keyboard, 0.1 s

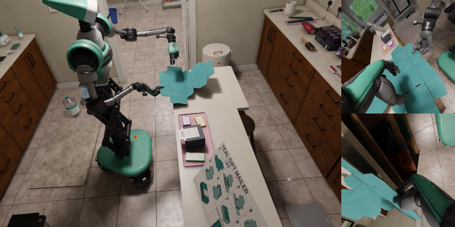R -149 1080 1429, 88 -5 47, 3 100 4, 0, tips 15 38 124, 21 50 125, 5 51 124, -12 49 122, -28 49 109. L -69 958 1608, 0 100 -2, -10 2 99, 63, tips 14 -8 124, 24 -86 125, 6 -85 125, -10 -40 66, -21 -39 60. Base. Camera 2007, -6 68 73, 100 8 0

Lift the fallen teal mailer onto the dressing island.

R> f10 L> d2 f14 s10 e1
